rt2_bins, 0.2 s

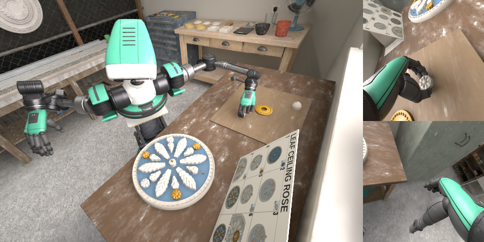R 284 -414 1021, -2 2 -100, 93 -36 -2, 96, tips 15 -12 123, 21 106 124, 4 107 126, -12 107 121, -28 104 102. L 401 490 826, -1 0 -100, -63 78 0, 32, tips 15 -23 124, 24 -70 125, 6 -71 125, -10 -40 66, -21 -39 59. Base. Camera 930 -107 1486, -68 27 -68, 45 89 -10

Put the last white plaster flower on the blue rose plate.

0 128 128 128 128 128 128 0 128 128 128 128 128 128 128 128 128 128 128 128 128 128 128 128 128 128 128 128 128 217 130 112 122 127 136 125 128 136 125 128 128 126 128 128 126 128 128 128
